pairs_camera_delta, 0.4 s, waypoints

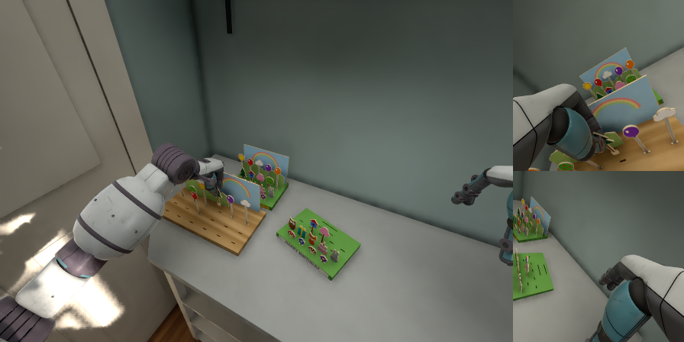R 444 102 461, 0 79 61, 13 -60 79, 119, tips 21 -14 152, 30 130 154, 6 130 155. L -140 66 822, 4 71 70, -34 67 -66, 0, tips 21 -50 153, 25 -68 155, 9 -55 80. Base. Head 7 37. Camera 684, 0 -79 -61

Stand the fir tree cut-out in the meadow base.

R: position x=+0 y=+0 z=+0 | L: position x=+48 y=-53 z=-55 rotation rx=-0.3 ry=+2.3 rz=+1.7 thumb thumb_x=+2 thumb_y=-12 thumb_z=-3 index index_x=+2 index_y=+11 index_z=-4 middle middle_x=+0 middle_y=+0 middle_z=-1
